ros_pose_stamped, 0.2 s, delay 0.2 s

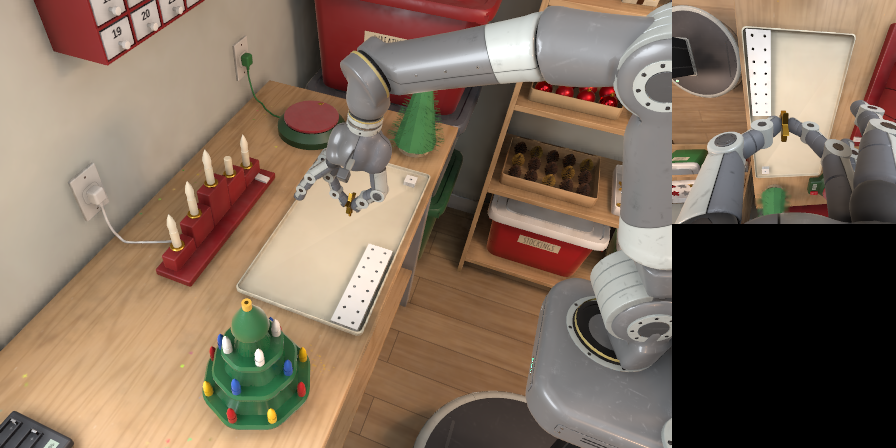R 563 -60 220, 8 0 -100, 100 1 8, 3, tips 0 -14 176, 30 95 176, 0 12 178, -30 95 176. Camera 322 626 896, 26 -65 -72, -92 -40 3
pose: {position: {x: 0.5634, y: -0.0601, z: 0.2200}, orientation: {x: 0.705, y: 0.708, z: 0.027, w: 0.028}}
gripper: {position: 0.0026}
thumb: {thumb_x: 0.0000, thumb_y: -0.0139, thumb_z: 0.1756}
index: {index_x: 0.0303, index_y: 0.0953, index_z: 0.1759}
middle: {middle_x: 0.0000, middle_y: 0.0120, middle_z: 0.1778}
ring: {ring_x: -0.0303, ring_y: 0.0952, ring_z: 0.1758}

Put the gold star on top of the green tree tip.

pose: {position: {x: 0.5754, y: 0.0383, z: 0.2541}, orientation: {x: 0.702, y: 0.711, z: 0.027, w: 0.028}}
gripper: {position: 0.0000}
thumb: {thumb_x: 0.0000, thumb_y: -0.0050, thumb_z: 0.1716}
index: {index_x: 0.0303, index_y: 0.0950, index_z: 0.1760}
middle: {middle_x: 0.0000, middle_y: -0.0028, middle_z: 0.1718}
ring: {ring_x: -0.0303, ring_y: 0.0949, ring_z: 0.1760}
